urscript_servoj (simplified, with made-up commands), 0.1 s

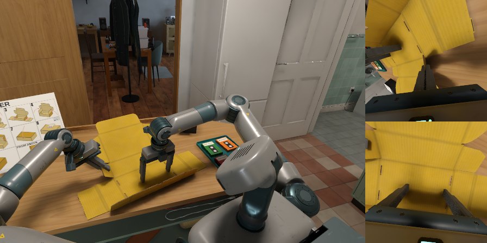R joints 110 16 -96 107 -82 83 -93, 548 17 917, 18 1 -98, 7 -100 0, 116. L joints 100 52 -90 96 -62 69 28, 643 203 948, 11 -57 -82, 27 81 -52, 2. Torso joints 542. Base. Camera -177 358 1631, 73 -47 -49, -52 -85 5
right: servoj([1.9149, 0.2712, -1.6738, 1.8738, -1.4380, 1.4547, -1.6178])
right: rq_move(25)
left: servoj([1.7537, 0.9147, -1.5623, 1.6840, -1.0877, 1.2039, 0.4927])
left: rq_move(251)
set_torso([0.542])
set_base([0.000, 0.000, 0.0000])

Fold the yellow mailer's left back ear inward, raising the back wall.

right: servoj([1.9005, 0.2714, -1.6850, 1.8789, -1.4529, 1.4434, -1.6182])
right: rq_move(24)
left: servoj([1.6068, 1.1033, -1.4509, 1.8981, -1.1424, 0.9007, 0.1337])
left: rq_move(255)
set_torso([0.541])
set_base([0.000, 0.000, -0.0002])
